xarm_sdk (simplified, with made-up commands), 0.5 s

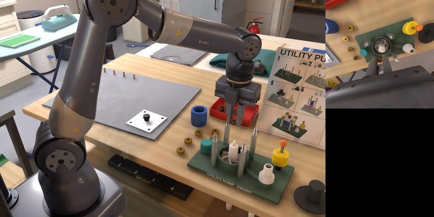R 416 -304 167, 0 0 -100, -4 -100 0, 17. Base. Camera -275 -528 651, 70 47 -53, 54 -84 -4
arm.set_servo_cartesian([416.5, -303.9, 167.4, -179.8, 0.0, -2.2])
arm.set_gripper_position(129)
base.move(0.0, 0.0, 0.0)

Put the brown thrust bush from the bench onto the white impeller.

arm.set_servo_cartesian([413.8, -312.0, 121.8, -180.1, -0.1, -2.2])
arm.set_gripper_position(0)
